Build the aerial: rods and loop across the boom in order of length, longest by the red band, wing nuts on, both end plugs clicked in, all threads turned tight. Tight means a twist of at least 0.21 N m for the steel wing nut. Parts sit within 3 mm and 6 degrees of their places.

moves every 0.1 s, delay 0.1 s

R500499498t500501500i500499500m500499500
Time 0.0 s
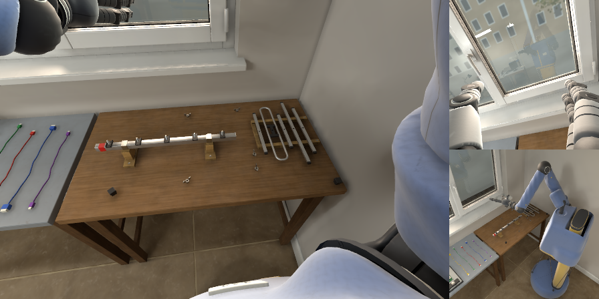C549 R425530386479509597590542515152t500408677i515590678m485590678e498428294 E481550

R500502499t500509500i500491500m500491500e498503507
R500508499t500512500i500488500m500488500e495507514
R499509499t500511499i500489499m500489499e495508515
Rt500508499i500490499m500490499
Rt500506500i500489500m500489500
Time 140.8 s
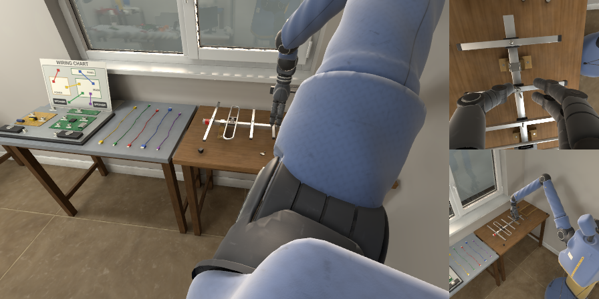C540 R562632460497600492468491406036t500468678i515527678m485526678e582473379 E437540

R496499480500504500500t500503499
R488499484500503500500t500504499
R483499489500503500500t500505498
R481498497500503500500t500505498
R481498504500503500500t500505499
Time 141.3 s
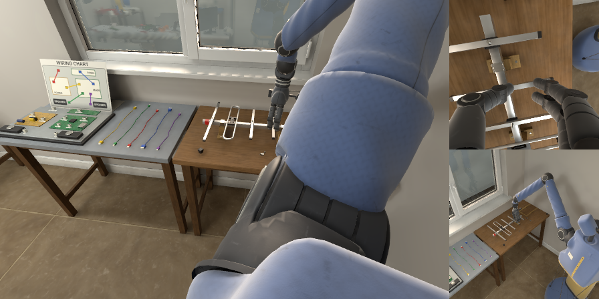C540 R557632453497600492462492408035t500470677i515527678m485526678e585471375 E437540

R485499511500503500500t500504499
R490499517500503500500
R497499518500503501500t500499501
R505499518500504500500t500497502
R512499513500504500500t500495502
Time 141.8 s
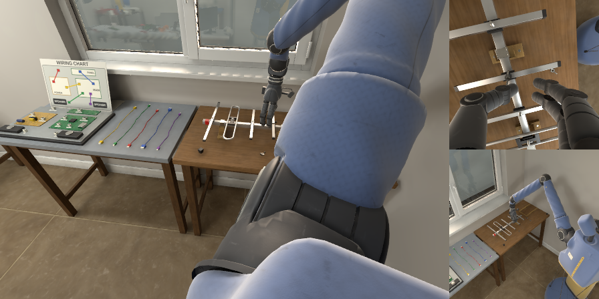C540 R552632460497600492456492411027t500477675i515527678m485526678e583474379 E437540

R517499507500503500500t500494502
R519499500501503500500t500493502e503503500
R518498492501504500500t500494501
R513498485500504500500t500495501
R507498481500503500500t500498500
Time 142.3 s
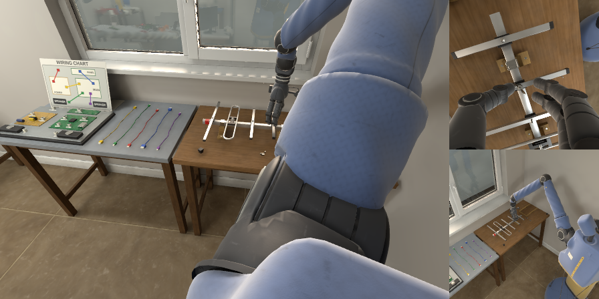C540 R560632461496600493450492414035t500469677i515527678m485526678e585475379 E437540

R500499481500503500500t500501500
R492498482500504500500t500503499
R485499487500504500500t500505499
R481499493500503500500
R481499501499503500500t500506499
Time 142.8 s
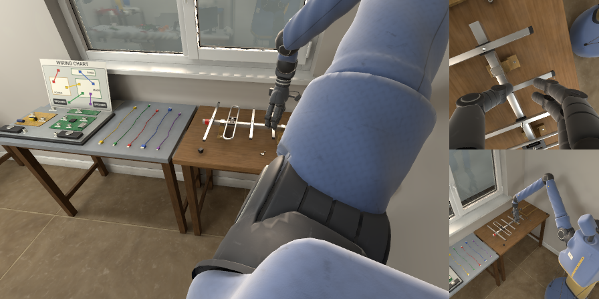C539 R557632454496600493444492417037t500468677i515527678m485526678e588473375 E437540

R483499508499503500500t500506499
R487499515500503501500t500504499
R493499518500503501500
R502498518500503500500
R510499515500504500500t500497501
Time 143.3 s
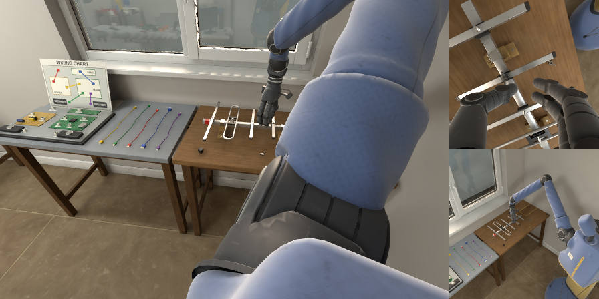C539 R550632460495600493439491421027t500477675i515527678m485526678e586476379 E437540

R515498510501504500500t500495501
R518499504501503500500t500494501
R519499495501503500500t500494502
R516499488500504500500t500494502
R510498483500504500500
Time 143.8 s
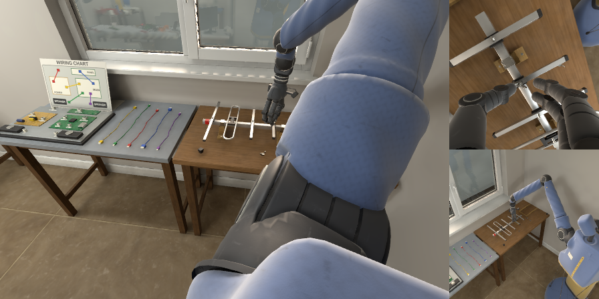C540 R558633463495600494434492425032t500472677i515527678m485526678e588478379 E437540

R503498484501503499500t500499500i500496500m500496500
R501499499503502496500t500502499i500495500m500495500
R501499515506501494500i500495500m500495500
R501500515t500503499i500499500m500499500
Rt500509497i500495498m500495498
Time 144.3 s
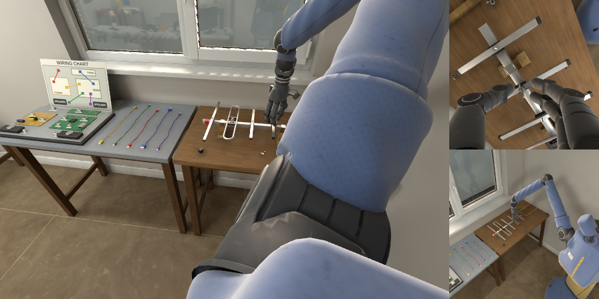C540 R560633463500600499431500427029t500470677i515522678m485522678e589476377 E437540

Rt500503500i500498500m500498500
Rt500503501
Rt500502501
R500498499t500504500
Rt500508497i500494498m500494498
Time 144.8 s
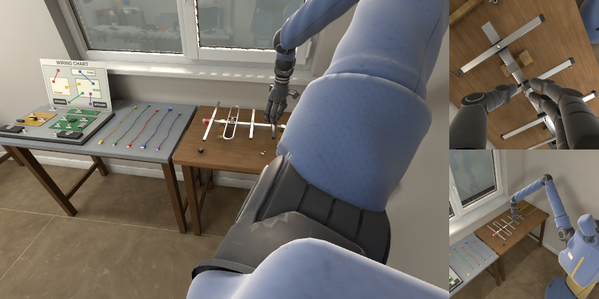C540 R560633464500600500431500427021t500476676i515520678m485520678e588476378 E437540

Rt500516494i500487495m500487495
R500498499t500502500i500498500m500498500
Rt500495503i500505502m500504501
Rm500505502
Rm500504501
